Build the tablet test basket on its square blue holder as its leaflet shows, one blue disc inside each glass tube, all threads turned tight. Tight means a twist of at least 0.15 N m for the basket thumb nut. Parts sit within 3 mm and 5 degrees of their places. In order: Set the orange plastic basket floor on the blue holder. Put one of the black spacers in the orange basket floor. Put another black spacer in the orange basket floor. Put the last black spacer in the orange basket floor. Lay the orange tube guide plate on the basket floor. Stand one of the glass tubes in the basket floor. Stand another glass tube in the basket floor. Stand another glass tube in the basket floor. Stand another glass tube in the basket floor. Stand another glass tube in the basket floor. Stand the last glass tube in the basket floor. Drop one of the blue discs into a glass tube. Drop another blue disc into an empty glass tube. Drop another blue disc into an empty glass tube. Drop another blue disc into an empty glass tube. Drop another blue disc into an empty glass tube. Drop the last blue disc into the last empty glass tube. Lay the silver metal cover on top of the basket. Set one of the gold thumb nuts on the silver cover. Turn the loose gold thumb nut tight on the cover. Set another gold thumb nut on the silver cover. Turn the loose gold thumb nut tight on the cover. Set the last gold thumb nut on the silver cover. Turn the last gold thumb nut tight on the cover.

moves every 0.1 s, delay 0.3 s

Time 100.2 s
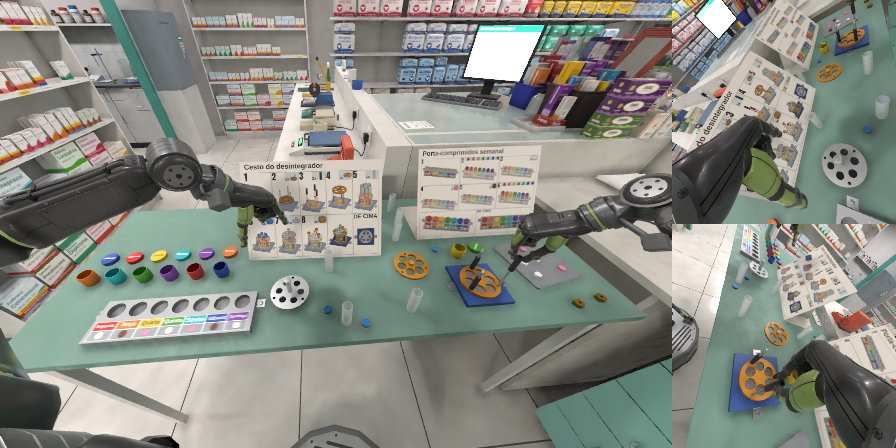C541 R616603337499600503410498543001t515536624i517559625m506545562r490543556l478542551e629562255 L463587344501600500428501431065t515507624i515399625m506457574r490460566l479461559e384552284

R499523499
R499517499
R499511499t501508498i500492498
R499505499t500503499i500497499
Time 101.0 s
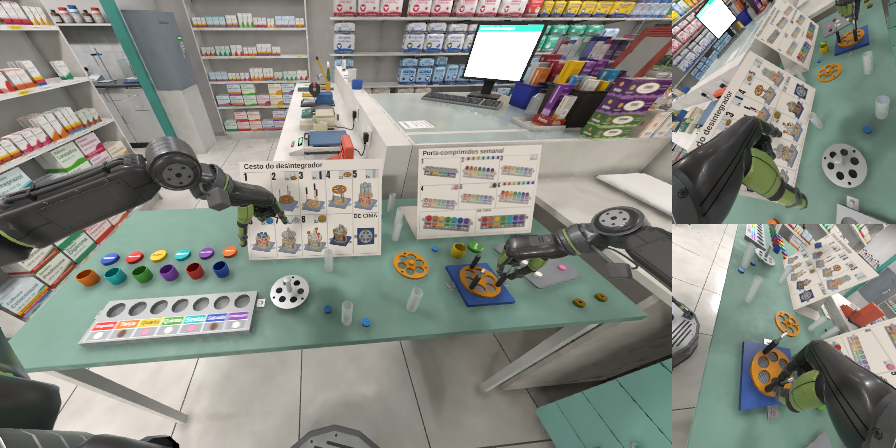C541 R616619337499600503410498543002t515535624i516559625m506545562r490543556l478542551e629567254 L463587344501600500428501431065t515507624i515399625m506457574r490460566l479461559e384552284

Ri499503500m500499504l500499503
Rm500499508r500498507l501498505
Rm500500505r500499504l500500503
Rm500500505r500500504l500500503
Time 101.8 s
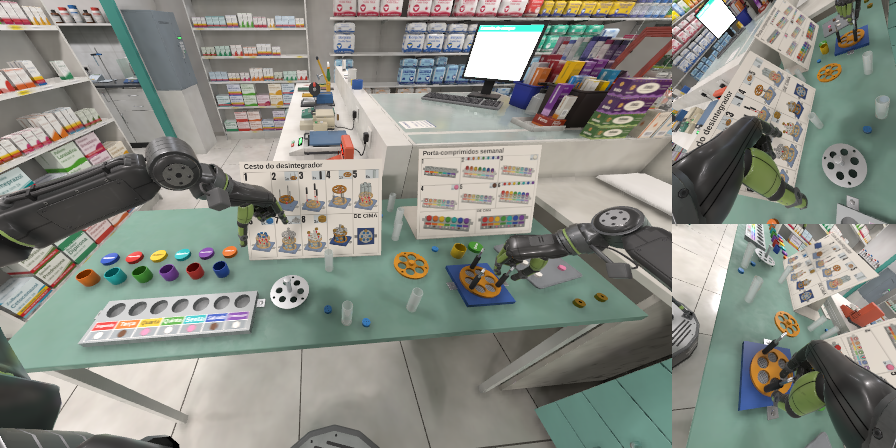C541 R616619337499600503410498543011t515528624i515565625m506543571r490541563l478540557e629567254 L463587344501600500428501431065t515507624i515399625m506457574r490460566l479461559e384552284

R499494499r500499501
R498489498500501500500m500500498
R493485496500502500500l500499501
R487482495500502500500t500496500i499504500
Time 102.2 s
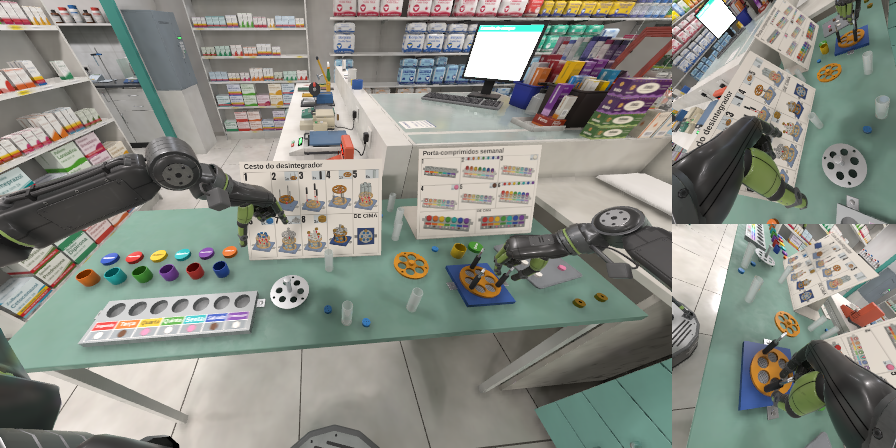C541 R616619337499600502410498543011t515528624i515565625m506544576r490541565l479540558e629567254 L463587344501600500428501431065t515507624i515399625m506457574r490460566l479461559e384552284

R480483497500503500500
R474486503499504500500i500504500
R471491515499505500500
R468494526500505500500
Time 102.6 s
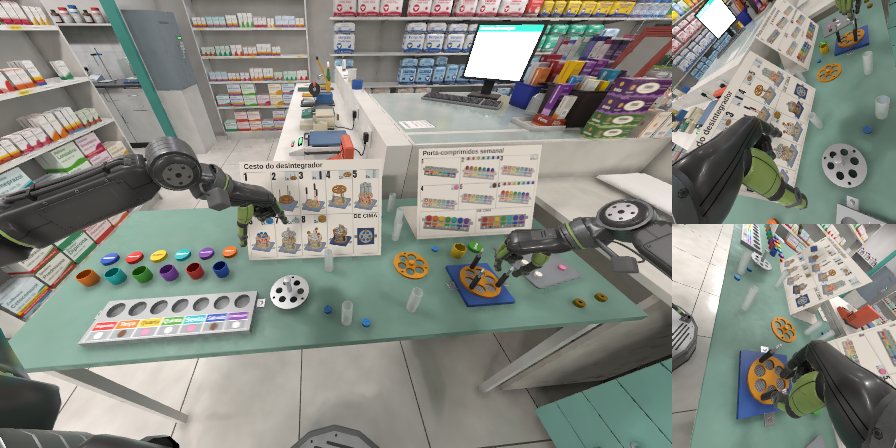C541 R612613335499600502411498546014t515526624i515566625m506544575r490540566l479539559e630565252 L463587344501600500428501431065t515507624i515399625m506457574r490460566l479461559e384552284

R463499530500505500500e485498527
R457503529500505500500
R452509523500506500500
R451514517500507500500
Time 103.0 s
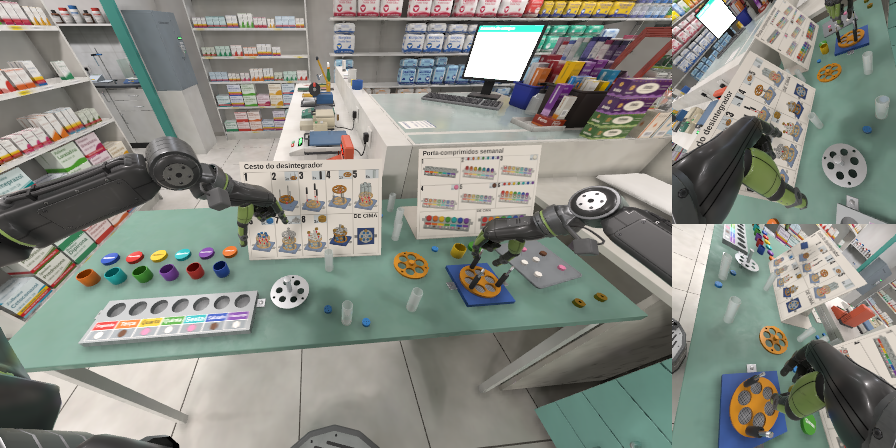C541 R599609344499600502415499552017t515524624i515569625m506544575r490540566l478539559e628565257 L463587344501600500428501431065t515507624i515399625m506457574r490460566l479461559e384552285

R452516514501506500500
R456517512501506500500
R463517510500505500500e484504517
R471515508500504500500
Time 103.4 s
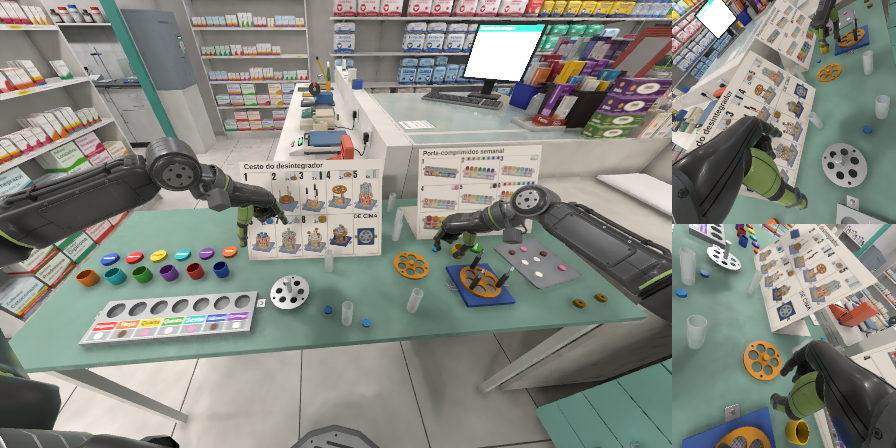C541 R579614353499600501420499560017t515524624i515569625m506544575r490540566l478539559e621566268 L463587344501600500428501431065t515507624i515399625m506457574r490460566l479461559e384552284

R483512505
R492511501500501500500
R498506499
hold
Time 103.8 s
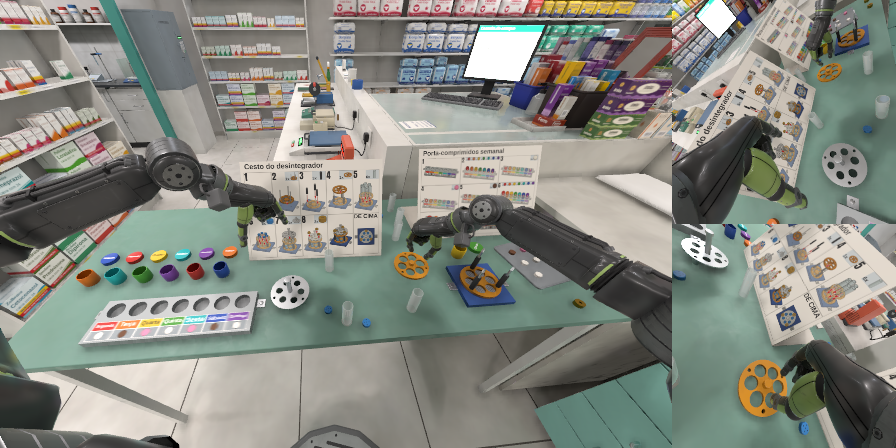C541 R564622358500600500424500565017t515524624i515569625m506544575r490540566l478539559e615568275 L463587344501600500428501431065t515507624i515399625m506457574r490460566l479461559e384552284

hold
hold
R501505499501500500500
R501511499
R501514499
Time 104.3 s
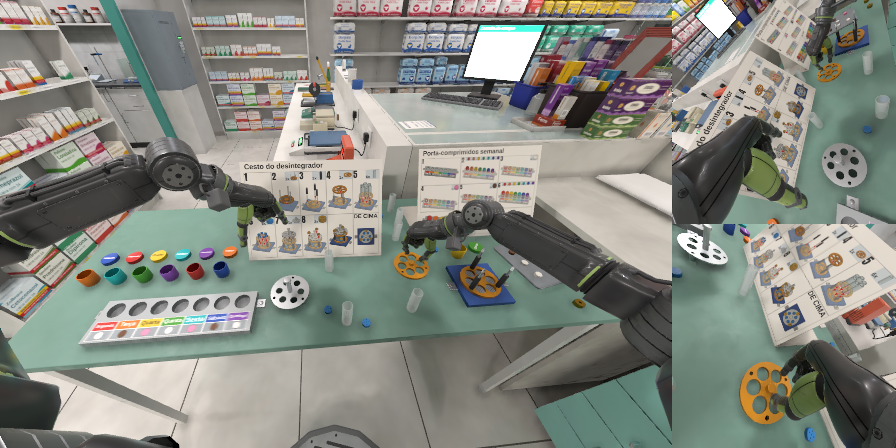C541 R563624359500600500424500565017t515524624i515569625m506544575r490540566l478539559e613570276 L463587344501600500428501431065t515507624i515399625m506457574r490460566l479461559e384552284

R500513499
R500510499
R501507499
hold
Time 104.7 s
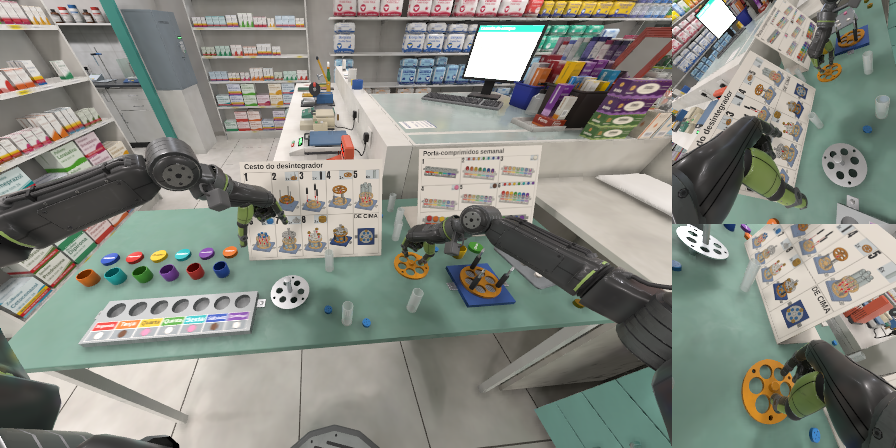C541 R563628359500600501424499565017t515524624i515569625m506544575r490540566l478539559e613572276 L463587344501600500428501431065t515507624i515399625m506457574r490460566l479461559e384552284

hold
Rt501507500i500495500
Rt500513500i500489500
Ri500488500
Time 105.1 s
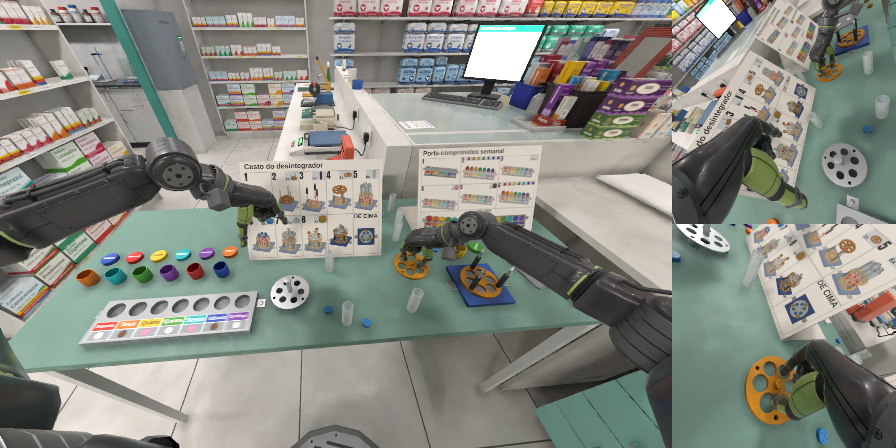C541 R563632359500600501424499565017t515524624i515569625m506544575r490540566l478539559e612574275 L463587344501600500428501431065t515507624i515399625m506457574r490460566l479461559e384552284

Rt500504499i500496499m500500499
Rt501507497i501493497m500500497r500501498l500500498
Rt501513495i502488495r500500497l501500497
Rt502514496i502487496m500500497r500500497
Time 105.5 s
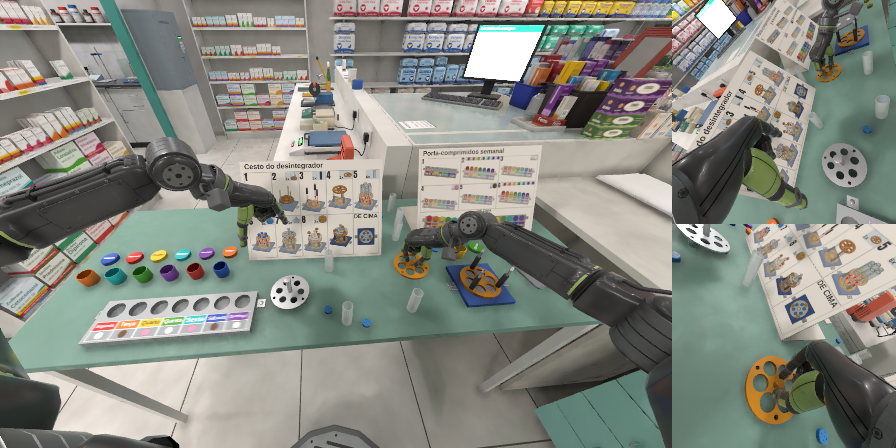C541 R563632359500600501424499565004t515533625i515561626m506544575r490540566l478539559e612574276 L463587344501600500428501431065t515507624i515399625m506457574r490460566l479461559e384552284

Rm500500497r500500497l501501497
Rm500500497r500500497
Rm500500497r500500497l500501498
R500499499m500500497r500500497l500500498
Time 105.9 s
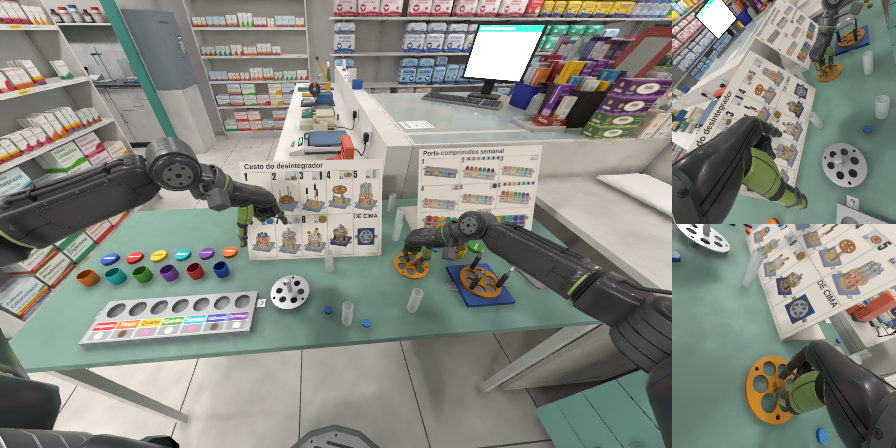C541 R563632359500600501424499565003t515534624i516560625m507544572r490540563l479539557e612574275 L463587344501600500428501431065t515507624i515399625m506457574r490460566l479461559e384552284

R500498499
R501492498m500500497r500501497l500501498
R504484497500501500500
R513474494500502500500m500500497l500501498
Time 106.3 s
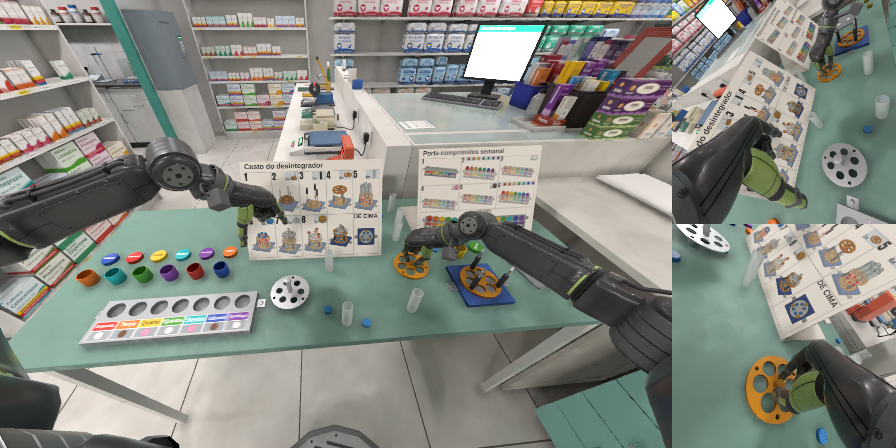C541 R563632359500600501424499565003t515535624i516560625m507544568r490540559l479540554e612574276 L463587344501600500428501431065t515507624i515399625m506457574r490460566l479461559e384552284

R523467491500502500500
R531463488500503500500m500501498r499501499l500501499e519481484
R533464487500503500500e518482483
R533463487500503500500e516483483
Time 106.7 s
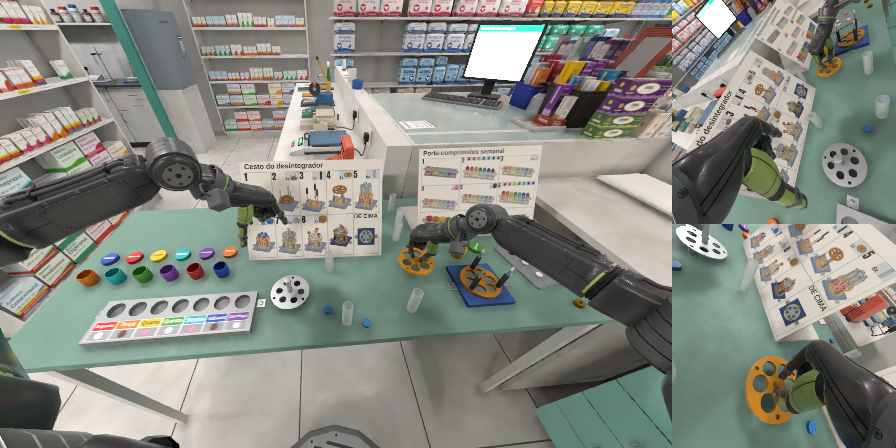C541 R567624357500600501425499567003t515535624i516560625m507544565r490541557l478541552e614571274 L463587344501600500428501431065t515507624i515399625m506457574r490460566l479461559e384552284

R533462487499504500500r500502499e514483484
R535466485499504500500e514485482
R538474483500504500500
R540486482500504500500
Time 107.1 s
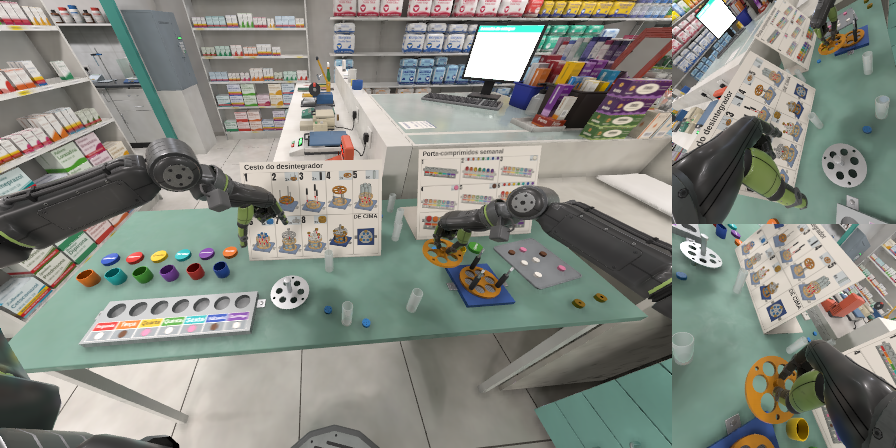C541 R580609352500600501429499570003t515535624i516560625m507545563r490542556l478542551e622564266 L463588344501600500428501431065t515507624i515399625m506457574r490460566l479461559e384552284

R538497483500504500500
R532504485499503500500
R525506489
R515506494500501500500
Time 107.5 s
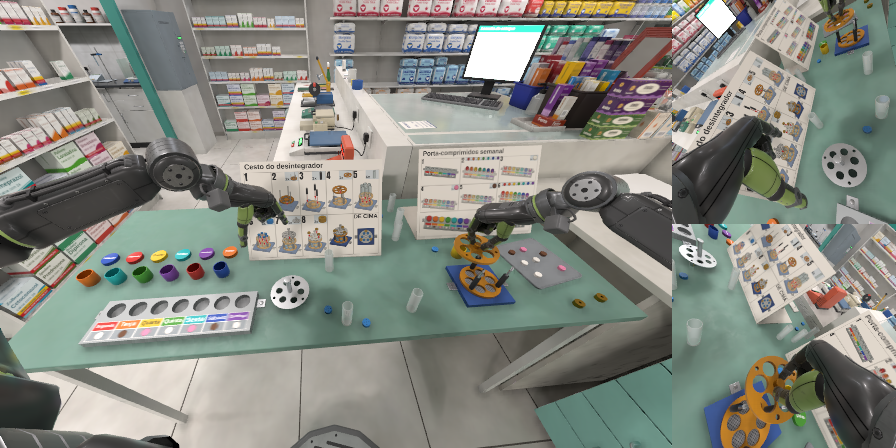C541 R596600345500600501433499574003t515535624i516560625m507545563r490543556l478542551e629559257 L463587344501600500428501431065t515507624i515399625m506457574r490460566l479461559e384552284

R506505496
R501503498
R500501499
hold
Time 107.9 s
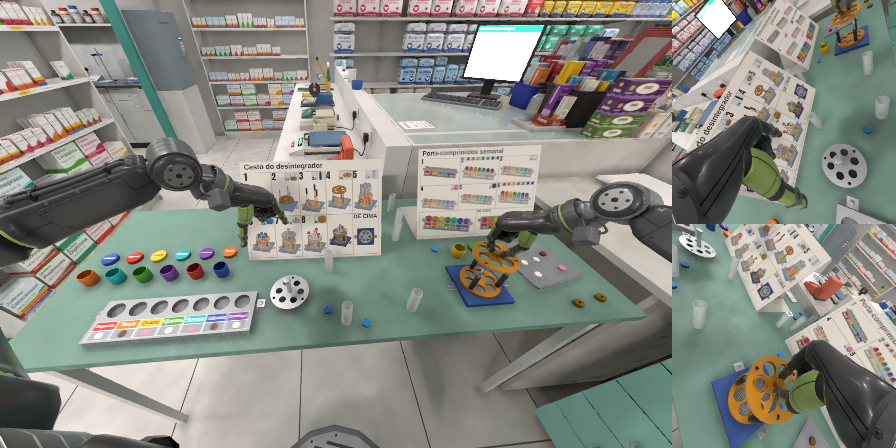C541 R606603342500600501435499576003t515535624i516560625m507545563r490543556l478542551e631561250 L463587344501600500428501431065t515507624i515399625m506457574r490460566l479461559e384552284

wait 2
R500499498
R500500498501500501500
R499502498
R499504498
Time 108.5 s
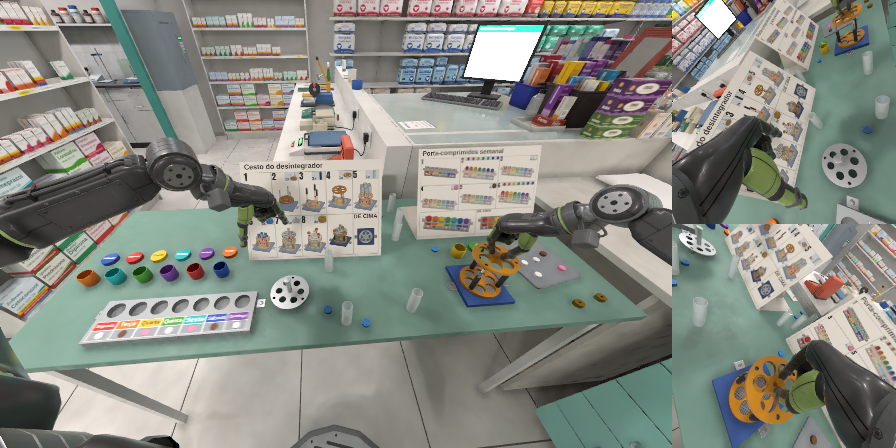C541 R606604341500600501435500576003t515535624i516560625m507545563r490543556l478542551e632561250 L463587344501600500428501431065t515507624i515399625m506457574r490460566l479461559e384552284

R500504498
R500504499
R499504499
R499505499
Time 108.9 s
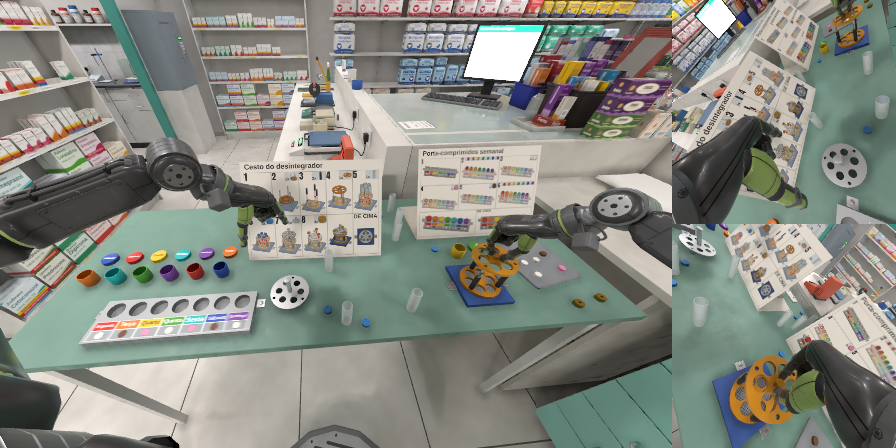C541 R606605341499600502435498576003t515535624i516560625m507545563r490543556l478542551e632562249 L463587344501600500428501431065t515507624i515399625m506457574r490460566l479461559e384552284

R500505499
R500505499
R499505499
R500504499
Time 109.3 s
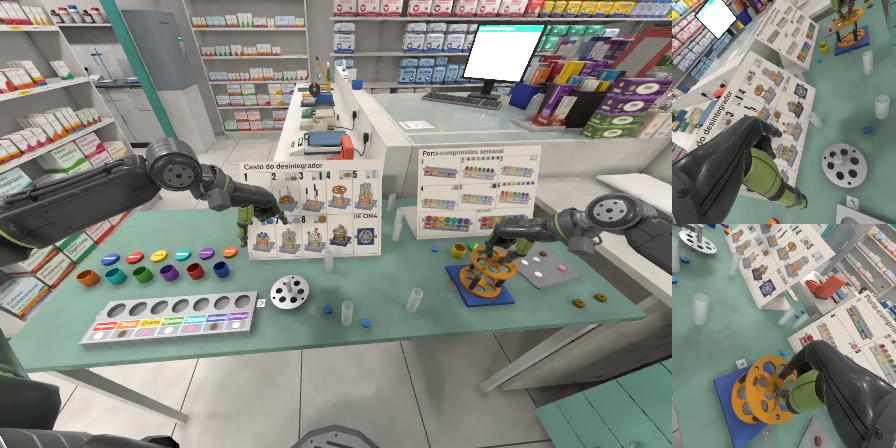C541 R606608341499600502435498576003t515535624i516560625m507545563r490543556l478542551e632563249 L463587344501600500428501431065t515507624i515399625m506457574r490460566l479461559e384552284

R500504499
R500504499
R499504499
R499505499
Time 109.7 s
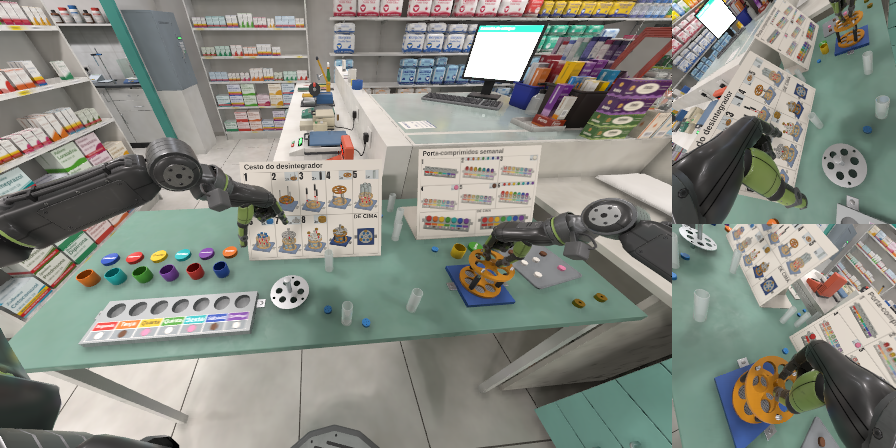C541 R606610341499600501435498576003t515535624i516560625m507545563r490543556l478542551e632563249 L463587344501600500428501431065t515507624i515399625m506457574r490460566l479461559e384552284

R500505499
R500504499t502510497i502490497e500498499
R500502499t501504499i501496499
Rt500499500i500501500
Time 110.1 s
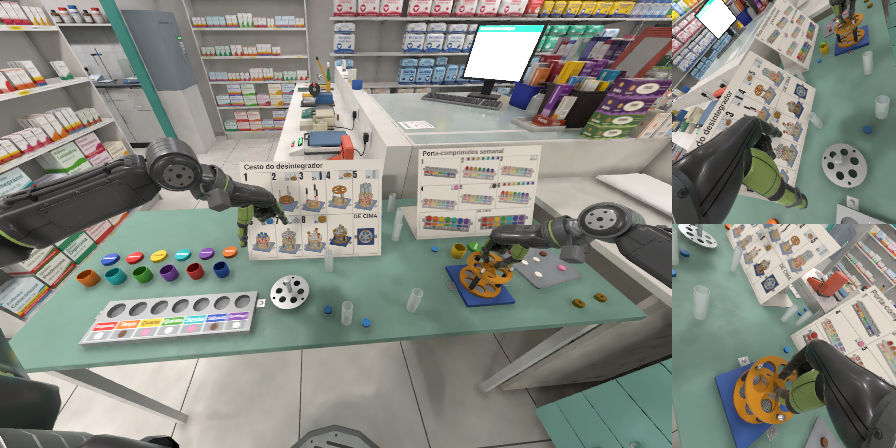C541 R606613341499600502435498576003t515535624i516560625m507545563r490543556l478542551e632564249 L463587344501600500428501431065t515507624i515399625m506457574r490460566l479461559e384552284

Rt499497500i499503500
Rt500495500i499505500
Rt500493500i499506500m500500503r500499502l500500502
Rt500495500i500503500m500498507r500498506l501498505
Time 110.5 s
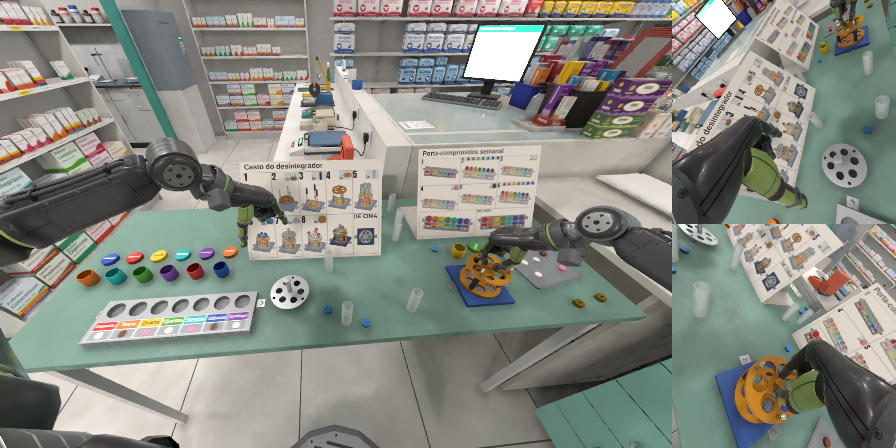C541 R606614341499600502435498576005t515534624i516561625m507545563r490543556l478542551e632564249 L463587344501600500428501431065t515507624i515399625m506457574r490460566l479461559e384552284

Rm500499504r500498504l501498506
Rm499499506r500498506l500499503
Rm499500505r500499505l500500502
Rm500500505l500500502
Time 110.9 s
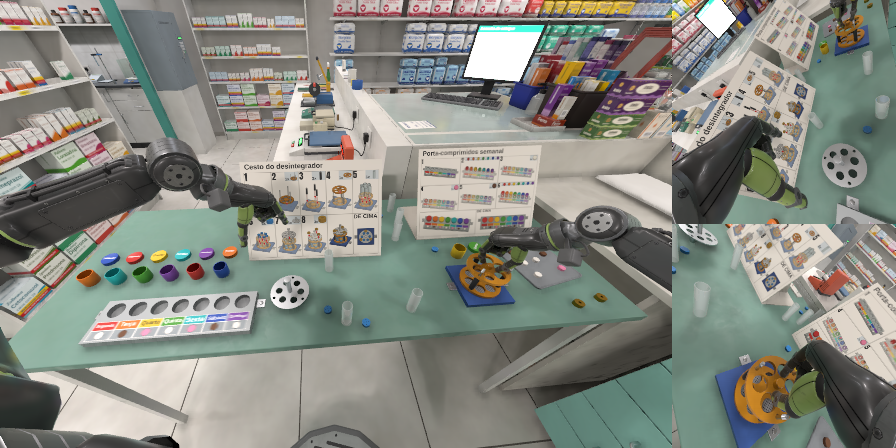C541 R606614341499600502435498576014t515527624i515567625m507545566r490542558l478541553e632564249 L463587344501600500428501431065t515507624i515399625m506457574r490460566l479461559e384552284

Rm500500502
Rm500500502r500500501
R499498499m500500501r500500501l500500501
R498494498
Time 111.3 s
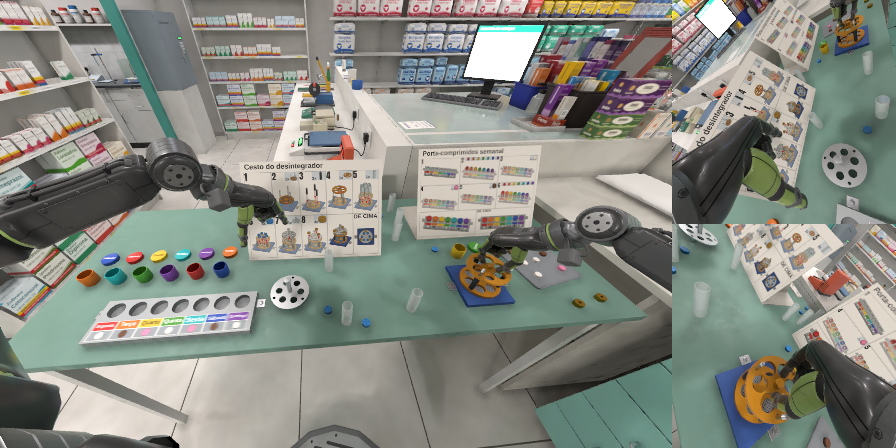C541 R606614341499600502435498576014t515527624i515567626m506544573r490540565l478540558e632564249 L463587344501600500428501431065t515507624i515399625m506457574r490460566l479461559e384552284

R497489498
R487482495500501500500l501499501
R475479491500502500500t500495500i500505500
R468482488t500492500i500508500
R465486487500502500500
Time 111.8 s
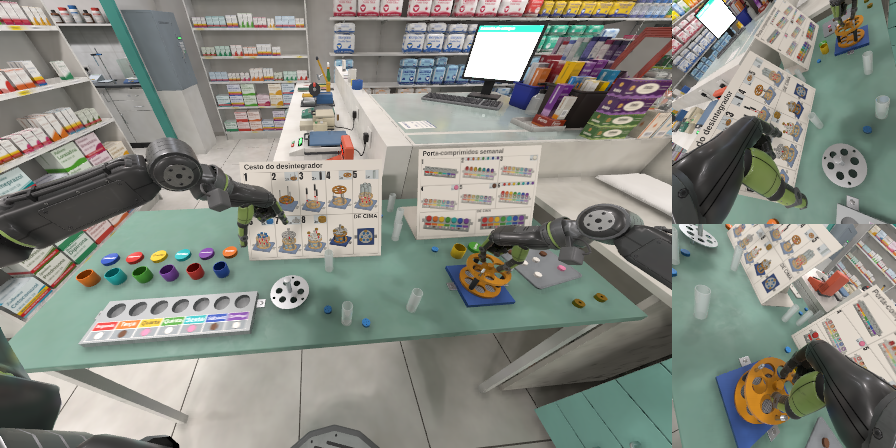C541 R605612341499600502435498576014t515527624i515567625m506543574r490540566l478540559e632563249 L463587344501600500428501431065t515507624i515399625m506457574r490460566l479461559e384552284

R459490485500503500500
R454492483500503500500
R451495482500503500500
R450498482499503500500e496497511
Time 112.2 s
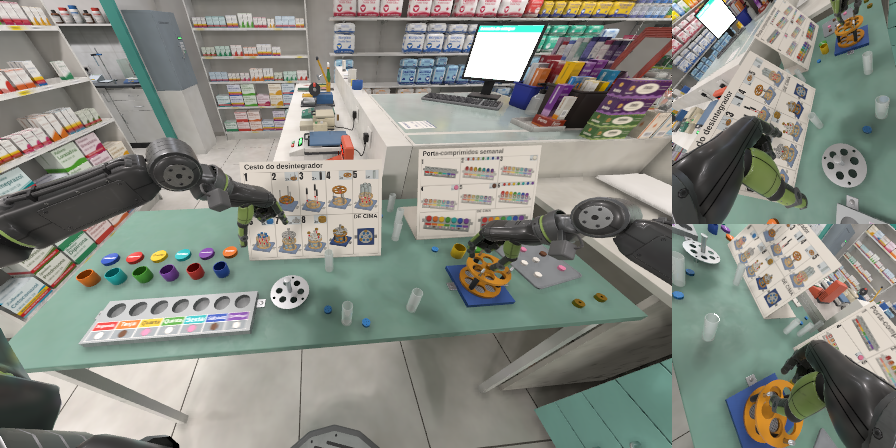C541 R593605337500600502437498578024t515520624i515574626m506544574r490540566l479539560e633561247 L463587344501600500428501431065t515507624i515399625m506457574r490460566l479461559e384552284

R453502483499502500500e494497515
R456505484500502500500
R463509485500502500500
R471511488500502501500
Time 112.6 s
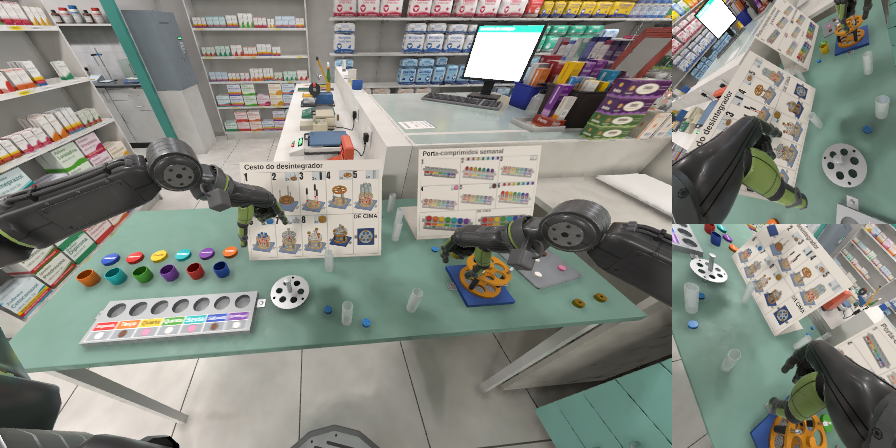C541 R573604330500600501441499581025t515519624i515575626m506544574r490540566l479539560e632560249 L463587344501600500428501431065t515507624i515399625m506457574r490460566l479461559e384552285

R481512492
R491511496500501500500
R497507498
hold
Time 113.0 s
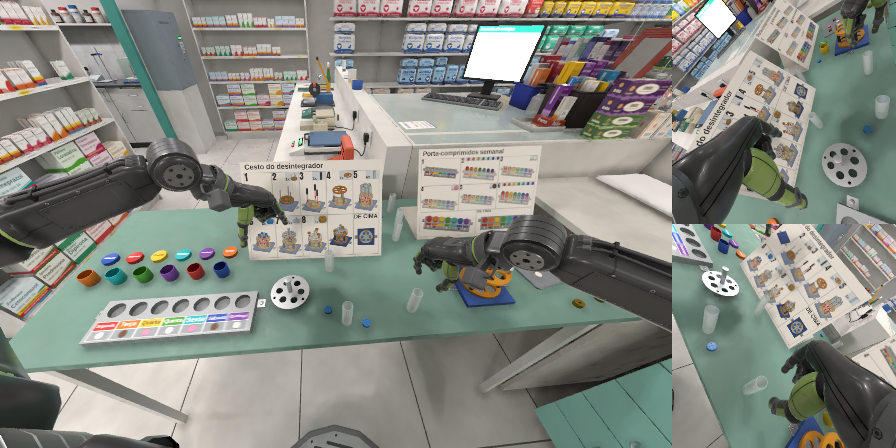C541 R556607324500600501443499582025t515519624i515575626m506544574r490540566l479539560e630561255 L463587344501600500428501431065t515507624i515399625m506457574r490460566l479461559e384552284

hold
hold
hold
R501505498
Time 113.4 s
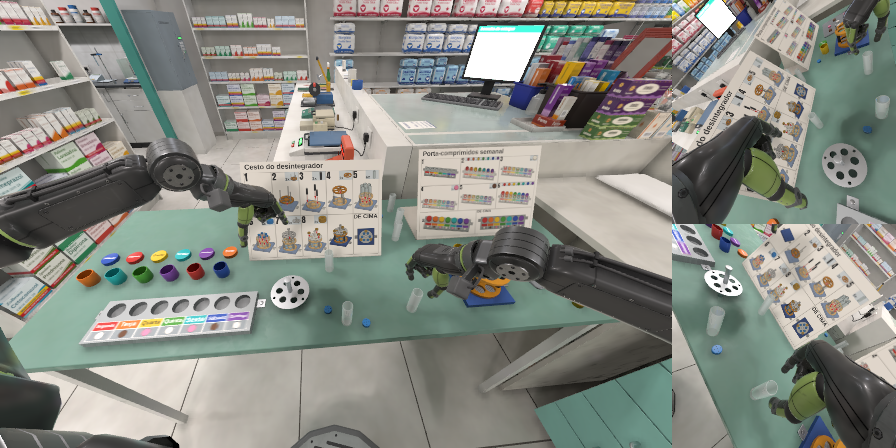C541 R554611324500600501444499583025t515519624i515575626m506544574r490540566l479539560e629563257 L463587344501600500428501431065t515507624i515399625m506457574r490460566l479461559e384552284

R501511498499500500500
R501514499
R500513499
R500511499
R500507499
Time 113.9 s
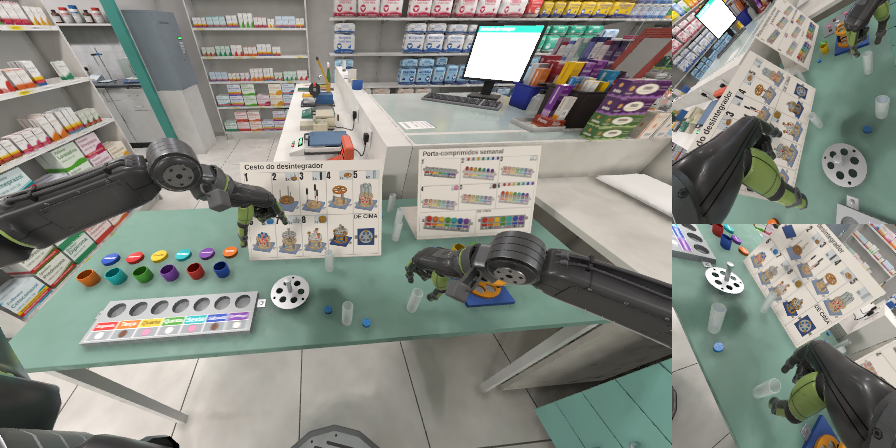C541 R554614323500600500444500583025t515519624i515575626m506544574r490540566l479539560e629564257 L463587344501600500428501431065t515507624i515399625m506457574r490460566l479461559e384552284

hold
R500500499
Rt500507500i500494500
Rt500502500i500498500
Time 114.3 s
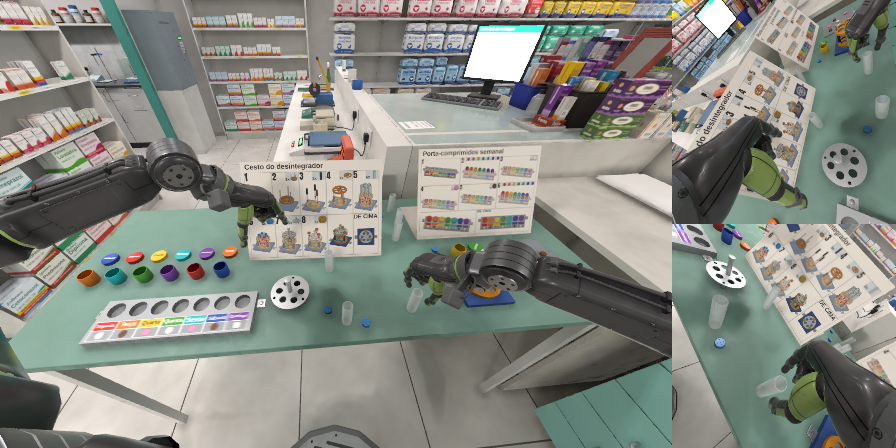C541 R554618323500600500444500583025t515519624i515575626m506544574r490540566l479539560e628566256 L463587344501600500428501431065t515507624i515399625m506457574r490460566l479461559e384552284

Rt500507499i500494499m500500498r500500498l500500499
Rt500504500i500495500m499500500r499500500l500499500
Rm500500501r500500501l500500501
Ri500496500m500500501r500500501l500500501
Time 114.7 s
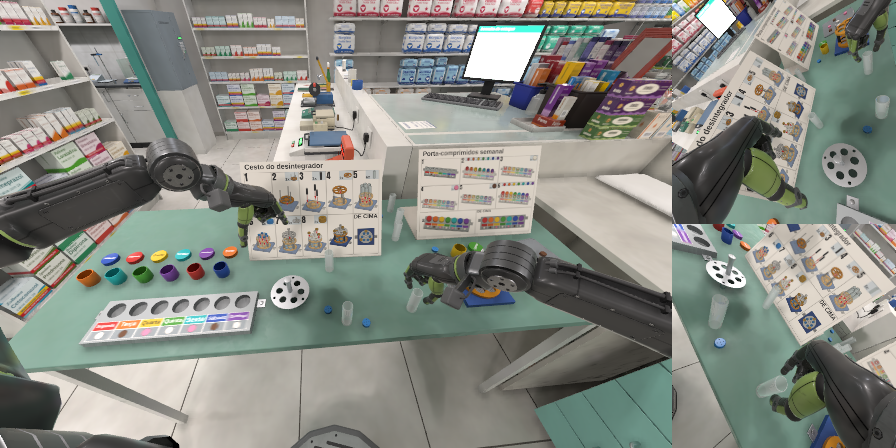C541 R554618324500600500444500583020t515523624i515572626m506544574r490540566l479539560e628566257 L463587344501600500428501431065t515507624i515399625m506457574r490460566l479461559e384552284

Rt500503500i500495500
Rt500504500
Rt500503499i500497499r500500499l500500499
Rt501506499i501493498m500500497r500500497l501500498
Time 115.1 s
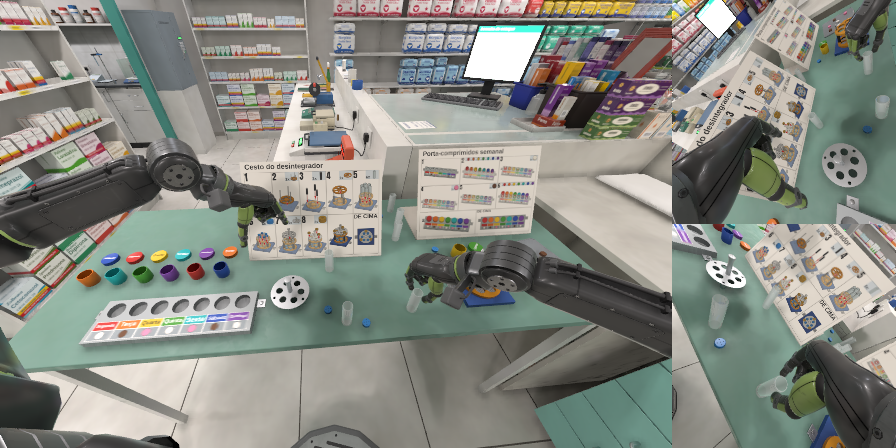C541 R554618324500600500444500583014t515526624i516566625m506543574r490540566l478539560e628566257 L463587344501600500428501431065t515507624i515399625m506457574r490460566l479461559e384552284

Rt501507498i501492497l501500497
Rt501508498i501492498m500500497r500500497
Rt500509498m500500497r500500497l501500497
Rm500500497r500500497
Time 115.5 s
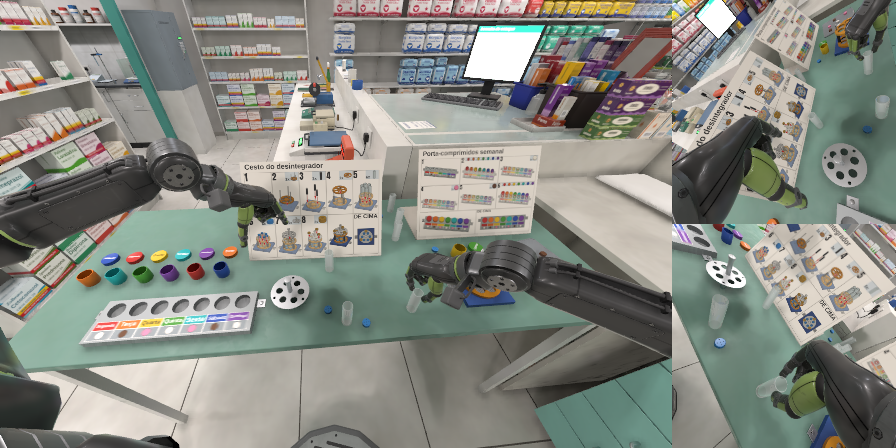C541 R554618324500600500444500583011t515528624i516564625m506544573r490540565l479539559e628566257 L463587344501600500428501431065t515507624i515399625m506457574r490460566l479461559e384552284

Rt500508498m500500497r500500497l501501498
R501498499i501492498m500500497r500500497l500500498
R502492499
R504485501m500500497r500501497l500500498
